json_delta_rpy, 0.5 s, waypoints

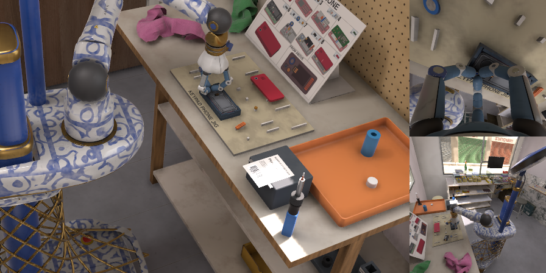R 445 39 32, 0 0 -100, 14 -99 0, 8, tips 0 -13 132, 10 6 132, -11 6 133. Base. Camera -265 -1440 1351, 32 66 -68, 93 -35 10

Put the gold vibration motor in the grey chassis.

{"arm": {"position": {"x": -0.8, "y": -0.2, "z": 5.2}, "grip": 0.09, "thumb": {"thumb_x": 0.0, "thumb_y": -1.3, "thumb_z": -0.1}, "index": {"index_x": 1.7, "index_y": 1.1, "index_z": 0.3}, "middle": {"middle_x": -1.5, "middle_y": 1.1, "middle_z": 0.1}}, "base": {"forward": -0.1, "left": 0.1, "turn_left": 0.0}}
